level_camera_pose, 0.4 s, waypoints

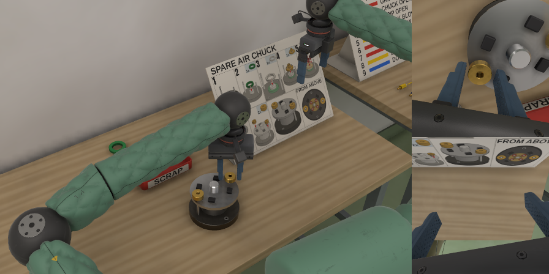R 304 741 1201, 0 100 0, 67 0 75, 110. L 58 878 912, 0 100 -1, -100 0 2, 37. Camera 986, 0 64 77, 100 1 0
R576685550500600500567500575110 L515719478500600499400500502037

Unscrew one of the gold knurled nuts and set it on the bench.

L515719478500600500416500554019
